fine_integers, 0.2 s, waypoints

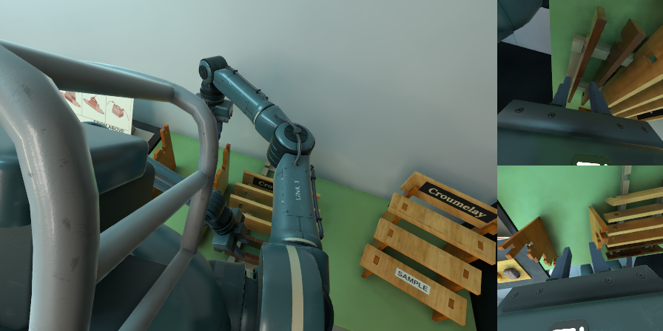R 558 -28 262, -14 3 -99, -19 -98 0, 34. L 279 -165 101, -9 -45 -89, 98 -19 0, 34. Base. Camera -29 -139 859, 63 -2 -78, 8 -99 9
55834,-2802,26209,-31073,2961,2226,3385,27900,-16543,10074,21549,17819,-5200,3437,0,0,0

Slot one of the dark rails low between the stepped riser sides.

55730,-2669,26271,-31079,2949,2215,3385,27862,-16449,10074,21543,17810,-5191,3437,26,-1926,-518
